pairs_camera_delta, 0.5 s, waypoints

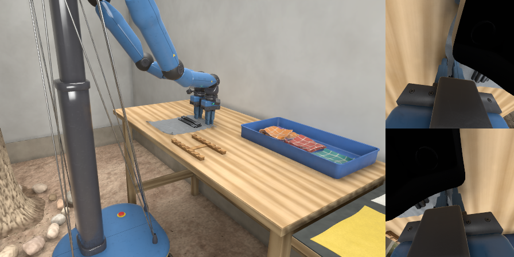R 90 -35 1539, -5 95 30, 87 -10 48, 15. L 31 -70 1639, -5 95 31, -84 12 -52, 15. Base. Camera 478, 1 -95 -32

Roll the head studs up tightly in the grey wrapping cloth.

R: position x=-6 y=+1 z=-4 rotation rx=-0.4 ry=+0.0 rz=+0.1 grip=-11 | L: position x=-6 y=+1 z=-3 rotation rx=-0.2 ry=-0.2 rz=+0.5 grip=-12 | base forward=+0 left=+0 turn_left=+0.0
